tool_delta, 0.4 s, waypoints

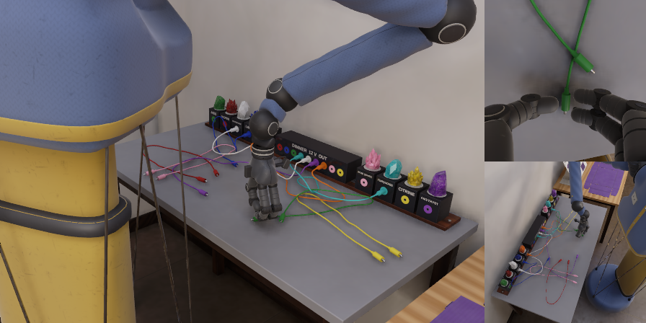R 67 702 1219, 0 100 0, 39 0 -92, 18, tips 0 -21 159, 15 20 160, -15 19 160. Base. Camera 723, 1 41 91, 100 -2 0

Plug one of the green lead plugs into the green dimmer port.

R506500520500500500500t500500500i500500500m500500500 B500500500
